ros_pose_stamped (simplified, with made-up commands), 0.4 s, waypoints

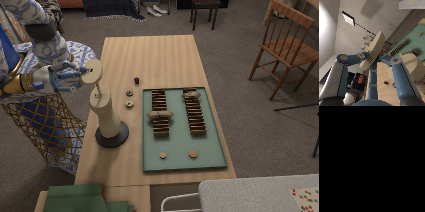R 274 -295 355, 99 15 0, 0 0 -100, 8, tips 0 -17 144, 6 7 141, -5 8 141. Base. Camera 475 -846 803, 5 66 -75, 100 -8 0
pose: {position: {x: 0.2742, y: -0.2952, z: 0.3555}, orientation: {x: -0.537, y: 0.461, z: -0.460, w: 0.536}}
gripper: {position: 0.0076}
thumb: {thumb_x: 0.0000, thumb_y: -0.0169, thumb_z: 0.1442}
index: {index_x: 0.0058, index_y: 0.0075, index_z: 0.1415}
middle: {middle_x: -0.0046, middle_y: 0.0077, middle_z: 0.1409}
base: {forward: 0.0000, left: 0.0000, turn_left: 0.000}

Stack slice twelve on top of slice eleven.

pose: {position: {x: 0.2780, y: -0.2952, z: 0.3522}, orientation: {x: -0.538, y: 0.461, z: -0.460, w: 0.535}}
gripper: {position: 0.0180}
thumb: {thumb_x: 0.0000, thumb_y: 0.0099, thumb_z: 0.1269}
index: {index_x: -0.0178, index_y: -0.0105, index_z: 0.1199}
middle: {middle_x: 0.0180, middle_y: -0.0104, middle_z: 0.1194}
base: {forward: 0.0002, left: 0.0001, turn_left: 0.000}
